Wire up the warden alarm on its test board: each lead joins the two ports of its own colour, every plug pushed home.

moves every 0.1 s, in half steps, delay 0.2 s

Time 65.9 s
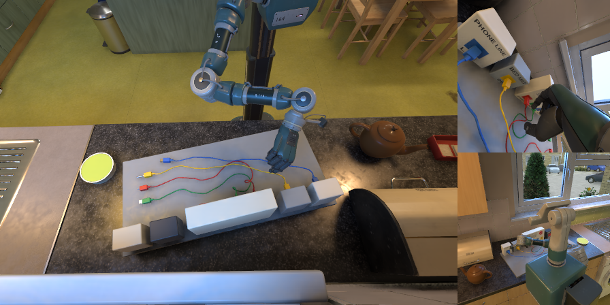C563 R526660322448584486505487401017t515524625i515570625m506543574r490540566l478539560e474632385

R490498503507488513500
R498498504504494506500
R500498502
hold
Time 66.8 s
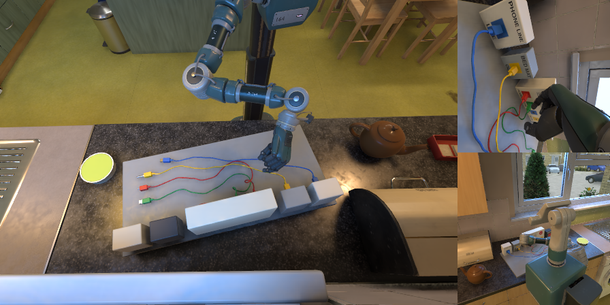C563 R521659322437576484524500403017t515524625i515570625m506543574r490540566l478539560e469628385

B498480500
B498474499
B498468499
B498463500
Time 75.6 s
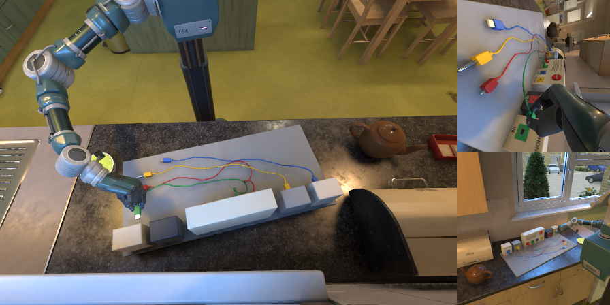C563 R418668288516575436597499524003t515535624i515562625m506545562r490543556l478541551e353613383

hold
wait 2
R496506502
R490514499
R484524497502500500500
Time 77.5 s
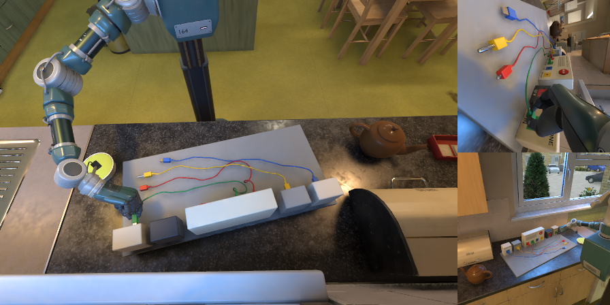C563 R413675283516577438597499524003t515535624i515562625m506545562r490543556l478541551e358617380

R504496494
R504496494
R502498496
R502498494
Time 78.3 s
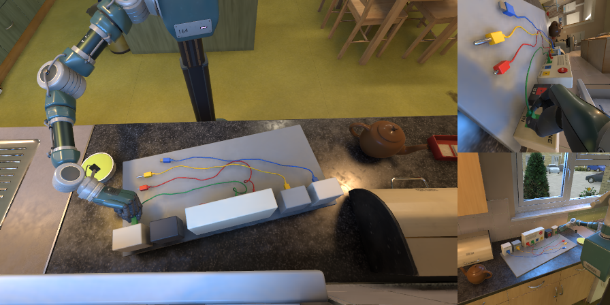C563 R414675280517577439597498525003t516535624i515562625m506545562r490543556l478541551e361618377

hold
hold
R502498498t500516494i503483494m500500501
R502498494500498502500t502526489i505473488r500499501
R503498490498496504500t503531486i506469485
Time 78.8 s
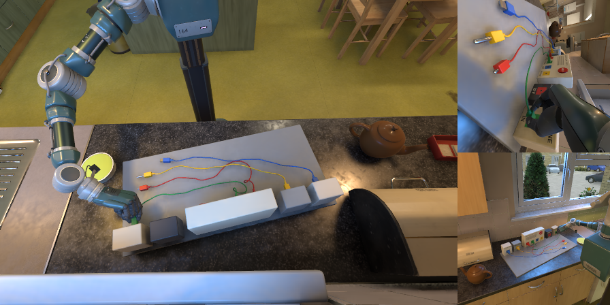C563 R414675280518577438597498526003t516535624i515562625m506545562r490543556l478541551e361618377

R503498486498496504500r500500499
R503496482498496504500t502530486r500501499
R503496478498496504500
R504498476496498504500
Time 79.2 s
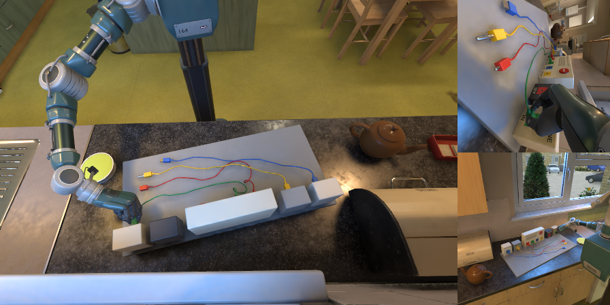C563 R414675279518577439596501529002t517537624i516562625m506545563r490543556l478541551e363618376

R502498476496498504500
Rt501530485m500500499
R501498478
R501498480498502500500
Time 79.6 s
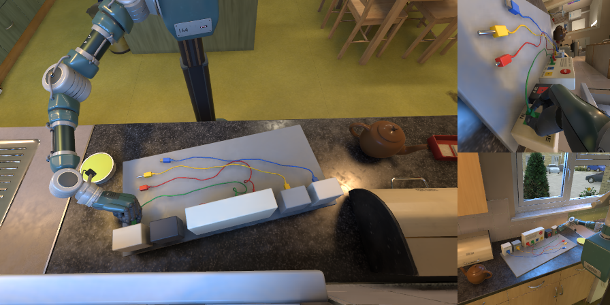C563 R414675277518577439595503532001t519538623i516563625m506545563r490543556l478541551e367618373

hold
hold
R502500494498508496500
R504500504499512492500e477498515
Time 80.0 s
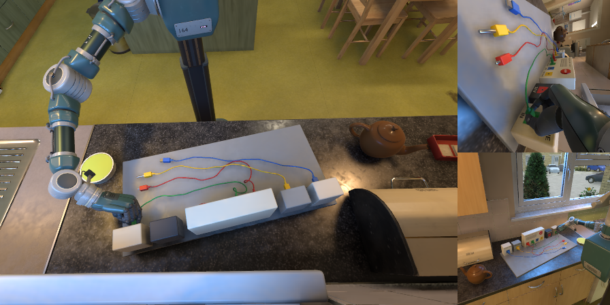C563 R414675277518577439594503533000t520539623i516563625m506545562r490543556l478541551e367618372

R503500510501512492500
R503498514500508494500t501522490i504475490
R503498516500504496500t501508498i501491498
Rt502500500i501501500
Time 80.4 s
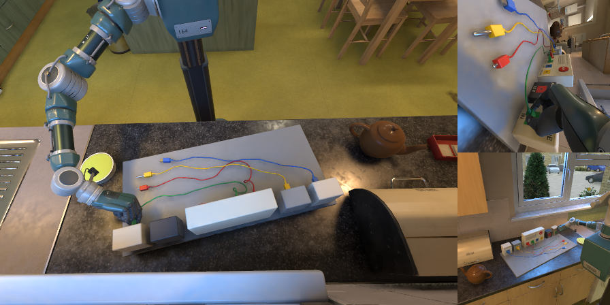C563 R414675278517577438596499526001t517538623i515563625m507545562r490543556l478541551e363618375

Rt502500500i500502500
R503498508t503500499i501502500
Rt502500499i500503500
Rt501494499i500506500m500500502r500499501l500499501
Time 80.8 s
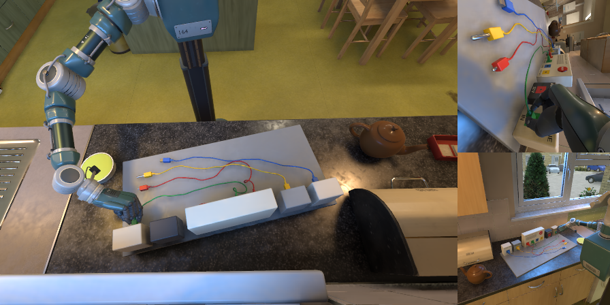C563 R414675279518577438597498525005t517534624i516565625m507545562r490543556l478541551e361618377

Rt498490500i499504500m500499506r500500503l500499504
Rt497490501i499502500m500500507r500499504l500499503
Rt497495501m500500506r500497505l501499506
Rm500500502r500498506
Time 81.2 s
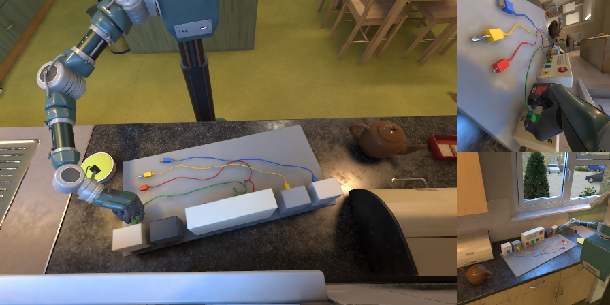C563 R414675279518577438597498525015t518527623i515570625m507544566r490543558l478540553e361618377

Rm500500502l501499504
R500494506m500500502r500500502
R499486512500502500500r500500502
R501476520500510500500m500500502
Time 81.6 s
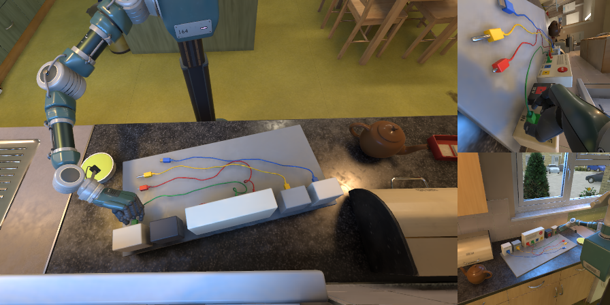C563 R414675279518577438597498525018t516524624i515570625m507544570r490541564l479539559e361618377

R502470528500518502500m500500502
R504468536500530502500
R507470541500540502500m500500502e456452531
R511476539500540500500e466446522
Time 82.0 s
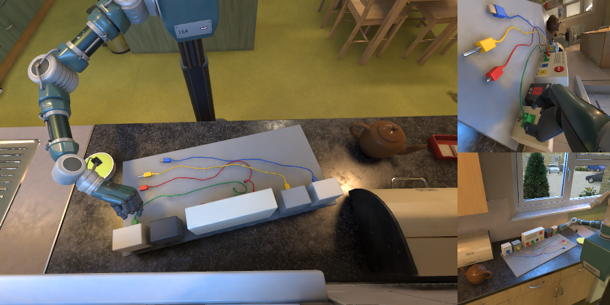C563 R413670283511577437599499516018t516524624i515570625m507544573r490540566l479539559e356615381

R514482535500534498500e479458515
R514488533502530498500e485474513
R514490531502528500500e489490511
R514492533500530502500e493506510
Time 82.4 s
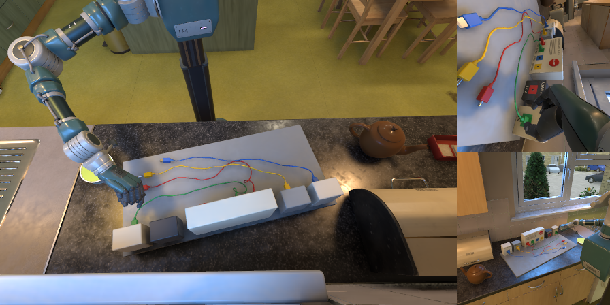C563 R414666290493576436599499488018t515524624i515570625m507544574r490540566l479539559e348604386

R516494535500534502500e495524512
R518496537500538500500e499530508
R519500539500544500500e506532500
R523504544498550502500
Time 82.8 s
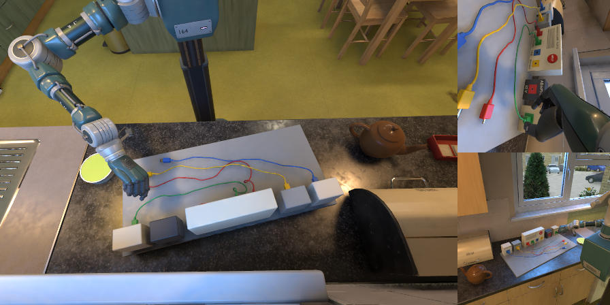C563 R417665298476577441593500462018t515524624i515570625m507544574r490540566l479539559e347607389

R525510548498556502500
R527516548498560502500
R525524546500560502500
R521528540500560504500
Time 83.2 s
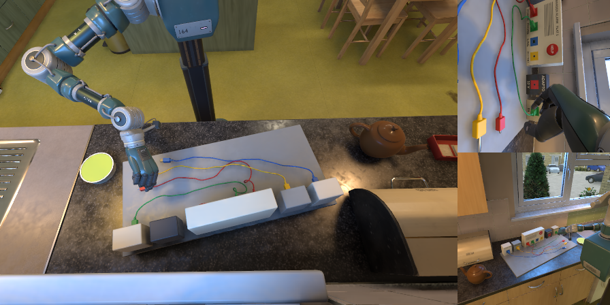C563 R420666307457576451574499433018t515524624i515570625m507544574r490540566l479539559e350613386

R518528533500556504500
R514526527500550502500e560536468
R509520519502540502500
R505512512500526502500
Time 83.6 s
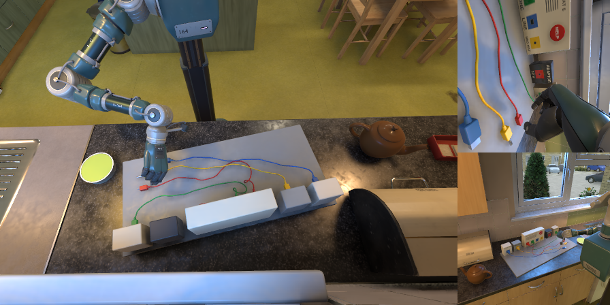C563 R424672316440576473540499409018t515524624i515570625m507544574r490540566l479539559e363624378

R503508508500514502500
R502502504500506502500
hold
hold
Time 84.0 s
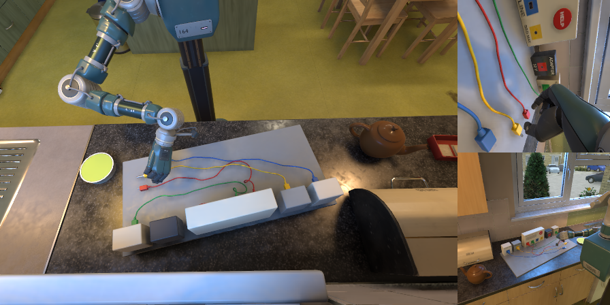C563 R425674318436575484524500403018t515524624i515570625m507544574r490540566l479539559e370628375

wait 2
R498502496
R493504487
R483510479
R478516474
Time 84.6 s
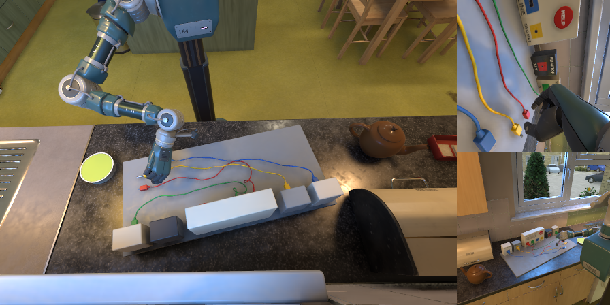C563 R424675317435575484524500403018t515524624i515570625m507544574r490540566l479539559e371628375

R475522478500502500500
R477524482
R481524489
R486520495t499502500i500497500
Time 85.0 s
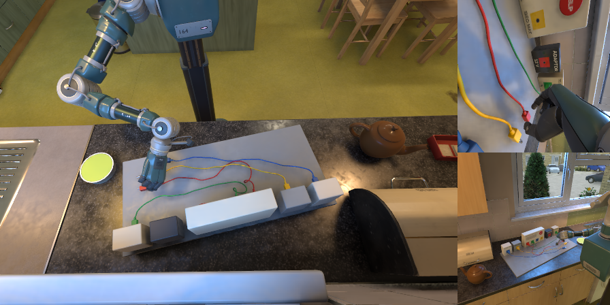C563 R419679312435575485523500403018t515524624i515570625m507544574r490540566l479539559e369628376

R492514499t499505500i500495500
R496506500i500495500
R498502502t500504500i500495500
Rt500504500i500495500
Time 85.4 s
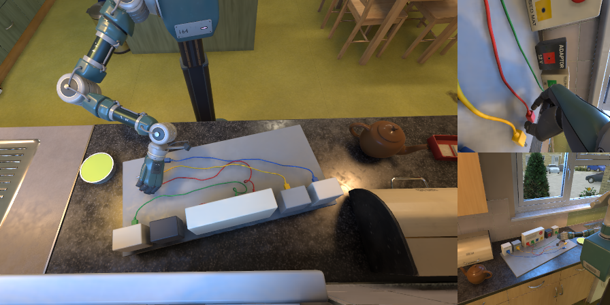C563 R416683310435575485523500403012t515528624i515566625m507544574r490540566l479539559e368629377

Rt500504500i500495500
Rt500504500i501494500
Rt500502500i500499500
Rt501504499i501494498m500500499
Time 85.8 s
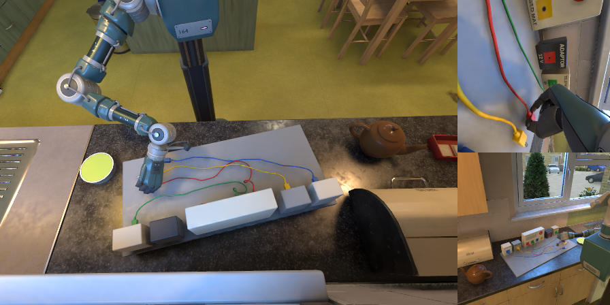C563 R416683310435575485523500403006t515531624i515562626m507544574r490540566l479539559e368629377

R502498502t501510497i502489496m500500497r500500497l500501498
R502494502500492500500t502514495i503485494l501500497
R504488504500482500500i502487495m500500497r500500497l501500497
R506478504500464500500t501514495i502486495m500500497r500500497l501501498
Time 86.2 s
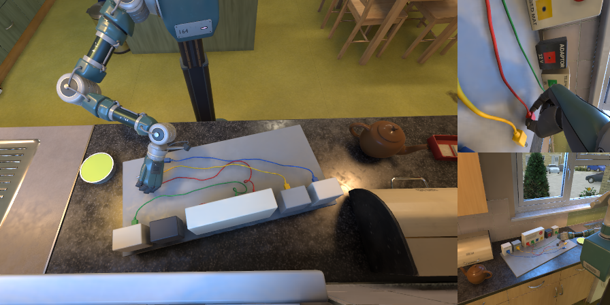C563 R416683310435575485523500403005t515532624i516560625m507544572r490540564l479539558e368629377

R510468505500450500500m500500497r500500497l501500498
R516458501500442498500t501514496m500500497r500500497l500500498e446452524
R524454498500442498500e453448521
R533458492500442500500m500500497r500501497l500500498
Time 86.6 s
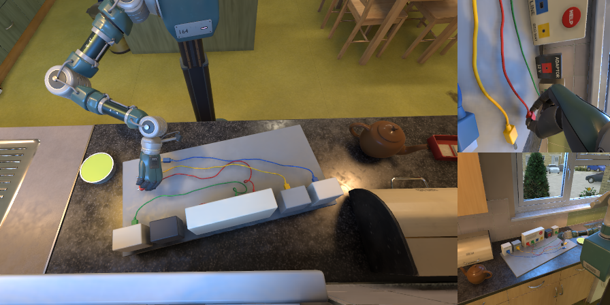C563 R418678310442575467551501414004t515533624i516559625m507544569r490540561l479540555e360625381

R541466489500440500500
R545474483500440498500m500500497r500501498l500501498
R545480481500442498500
R543488479500442498500m500500497r499501499
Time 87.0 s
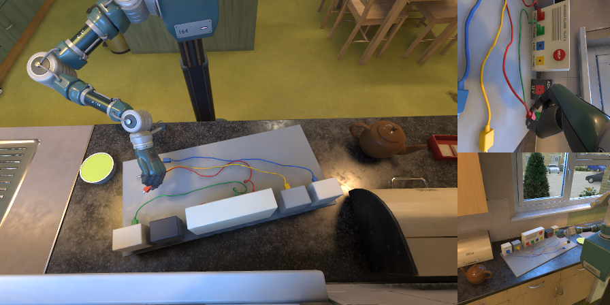C563 R425670306462575446583501444004t515533624i516559625m507544566r490541558l479540553e353616384

R544494477500444498500
R534496478498454498500m500501499r500501499l500501499e512460477
R523498483498464498500e514454475
R517498487500470500500e516460477
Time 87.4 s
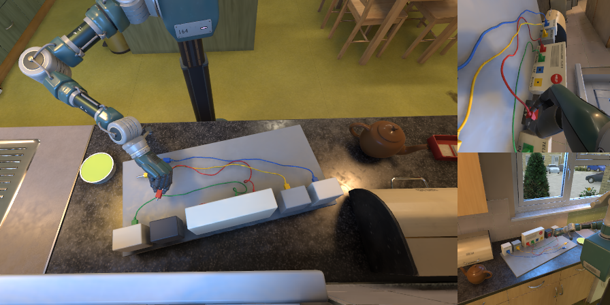C563 R436668301488575435598500482004t515533624i516559625m507544563r490542557l478541552e353610382

R517498489500472500500e517474479
R515500487500472500500e515496485
R513502487500472500500e510524495
R515500489500472500500
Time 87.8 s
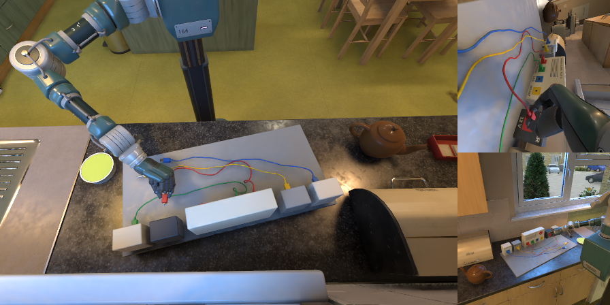C563 R439668297503575434600500505005t515533624i516559625m507545563r490542556l478541551e356602377

R511500493498478500500
R508498497498484500500
hold
hold
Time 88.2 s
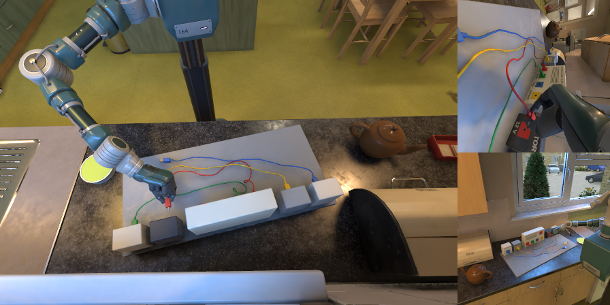C563 R442669294515575435598500522005t515533624i516559625m507545563r490542556l478541551e359607376

hold
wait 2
R498506502
R492514501
R488522497502502500500
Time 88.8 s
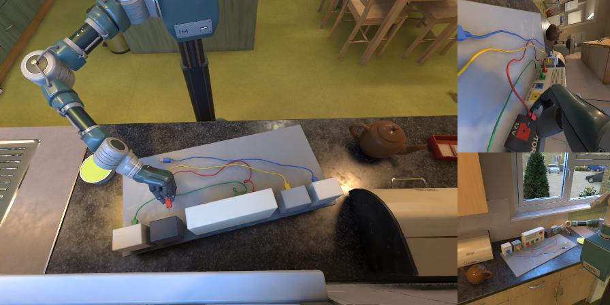C563 R442669294516575436597500524005t515533624i516559625m507545563r490542556l478541551e359608376

R487526489
R491522483502502502500
R499512482
R503504486
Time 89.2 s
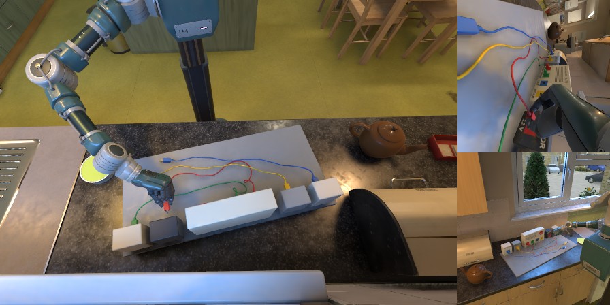C563 R439674292515576436597500523005t515533624i516559625m507545563r490542556l478541551e360611376

R503500492500502500500
R502498496
hold
hold
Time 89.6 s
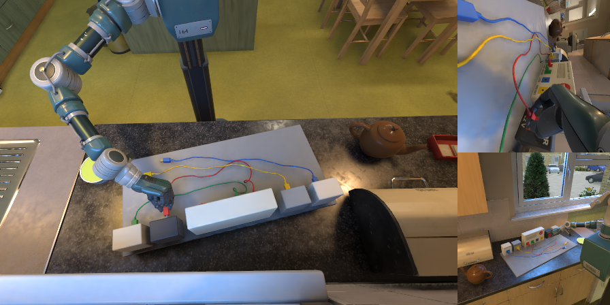C563 R439675289514576437598500522005t515533624i516559625m507545563r490542556l478541551e362613374

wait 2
R504498500500500502500
R506498494
R507498492
R504500494
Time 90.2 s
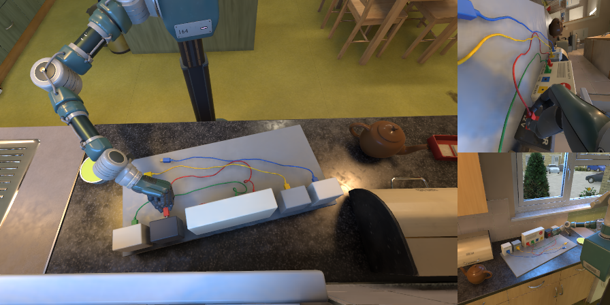C563 R439675288514576437598501522005t515533624i516559625m507545563r490542556l478541551e363613374

R502500496t502514496i502487496r499501499
R502498496
R502498496498498502500
R502498496
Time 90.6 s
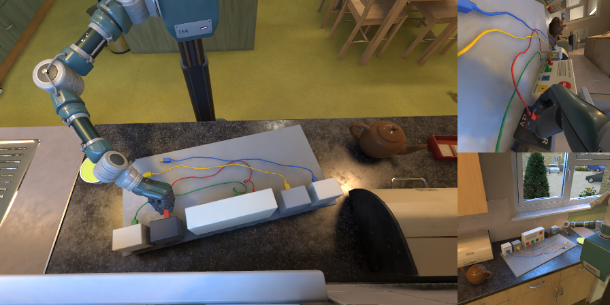C563 R440675286514576437598501522004t516533624i516560625m507545563r490543556l478541551e364613373

R502498496500498502500
hold
hold
hold
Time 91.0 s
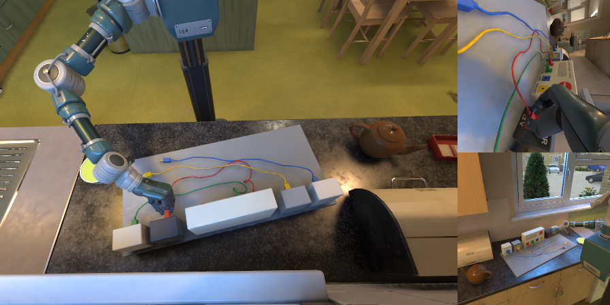C563 R440675286514577437597502524004t517534624i516560626m507545563r490543556l478541551e365613372

hold
R498498496498500502500t500521492i504477491r500500501
R498496494498498504500t501530486i506468484e507494492
R499496490498496504500t502531486e511494489
R501496484498496504500i506468484
R501498482498496504500i506467483r500500499
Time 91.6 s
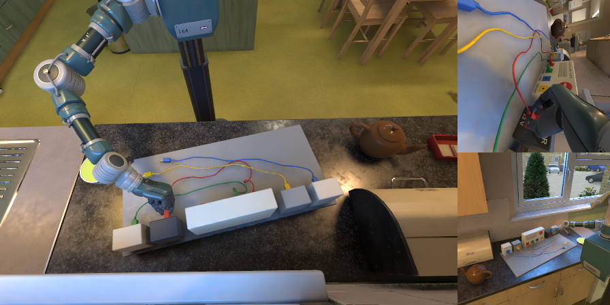C563 R440675286513577437597503525003t517534624i516560625m507545563r490543556l478542551e366613372

R501496480498496504500t501530486
R500496476496496504500
R500498472496496504500
R500498474
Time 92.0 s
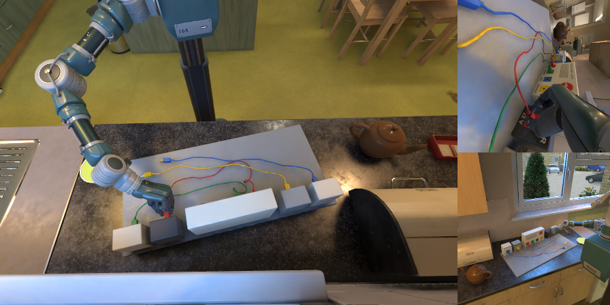C563 R440675285514577438596506529003t518535624i516560625m507545563r490543556l478541551e368613370

hold
hold
hold
R499498492498508498500
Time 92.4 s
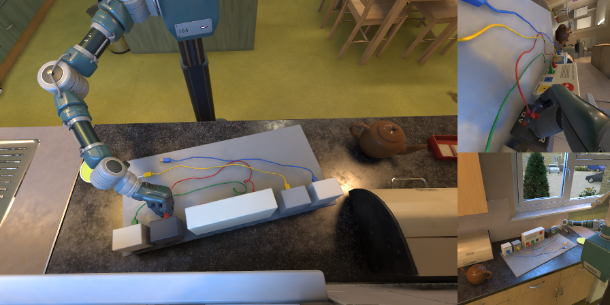C563 R440675284515577438595508531002t519535623i516560626m507545563r490543556l478541551e369613369

R500498502498512494500
R501498508499514490500t501530486
R501498514501512490500t501524491i504474489
R501498514t501508497i501491497
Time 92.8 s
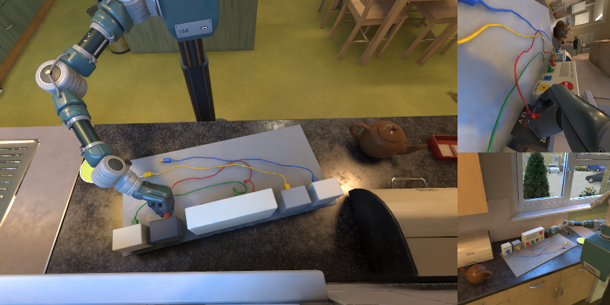C563 R440675284514576437597504525003t516535624i516560625m507545563r490543556l478541551e367613371

R501498514t502500500i500501500
R501498512t502499500
Rt503499500i500502500
R502496504i500502500
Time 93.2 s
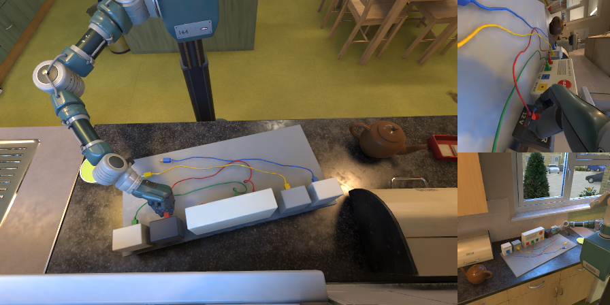C563 R440675285514576437597501523006t515532624i516561626m507545563r490543556l478541551e365613372

Rt501496499i500505499m500499502r500499501l500499501
Rt498493500i499507500m500501504r500497503l501498503
Rm499500506r500498506l501498505
Ri499503500m499500506r500499504
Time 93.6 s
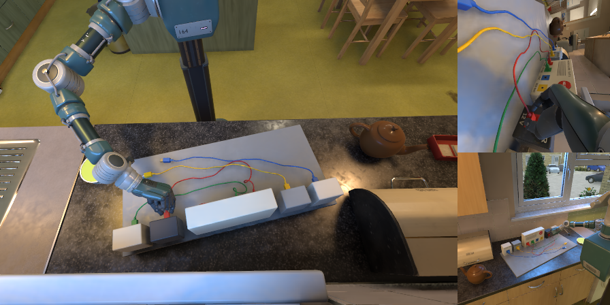C563 R440675286514576437597501523012t517529624i516567625m507545565r490541557l478540552e365613372

Rr500500503
Rr500500502l500500502
R501492508t499499500m500500502r500500502
R499484514498502500500m500500502r500500502l500500502
R496472526498510500500r500500502
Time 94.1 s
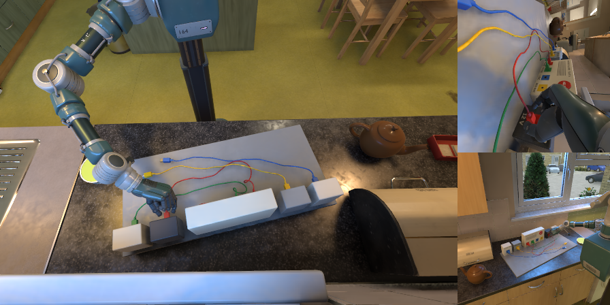C563 R440675286514576437597501523018t516525624i515570625m506545570r490540562l479539556e365613372

R495466538500518502500m500500502r500500502l501500502
R497470538500524502500r500500502e475438508
R498480534500524500500e484442505
R500486532500524500500m500499501e485468509
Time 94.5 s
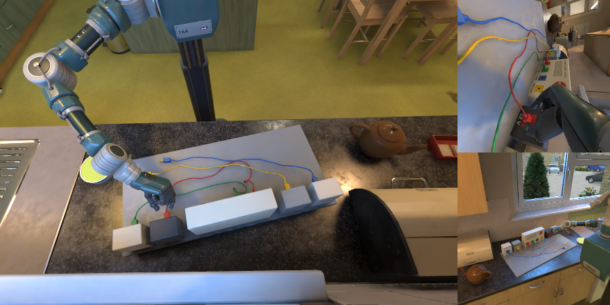C563 R439670290509576436599502516018t515524624i515570625m506544572r490540565l478539558e360607375

R500488532500524500500e485494513
R500486532500526500500e485510515
R497488538500532502500e483524519
R497490548498542502500e485538521
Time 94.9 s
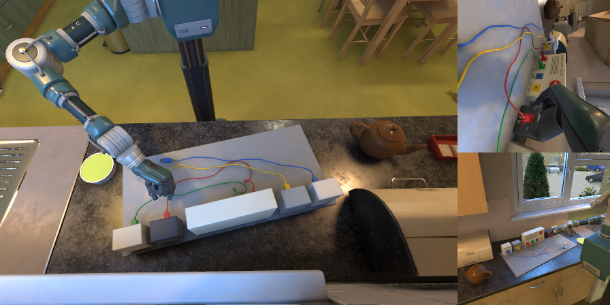C563 R437666297495575434600502496018t515524624i515570625m506543574r490540566l479539559e355600378

R494490554496548502500e491534515
R492494560496556502500
R490502565496562504500
R489514569496566504500
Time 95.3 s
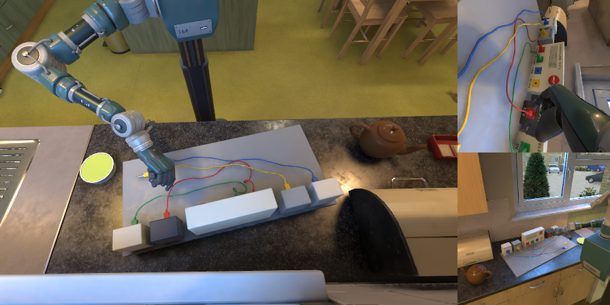C563 R435664306477575437595503470018t515524624i515570625m506543574r490540566l479539559e353605381

R489522569494568504500
R490528561496568504500
R492532554496568504500e566550466
R495530542498560504500
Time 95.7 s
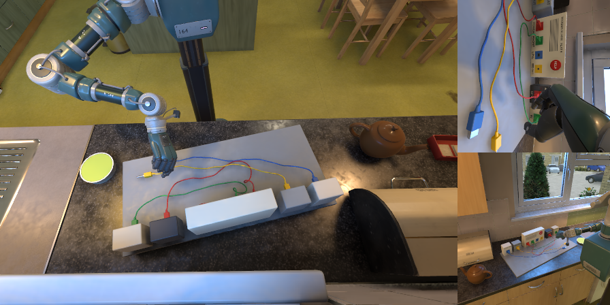C563 R432666320450572452571502429018t515524624i515570625m506543574r490540566l479539559e359614378

R496528532498550504500
R497522522500536504500
R499512514500522502500
R501506508500510502500
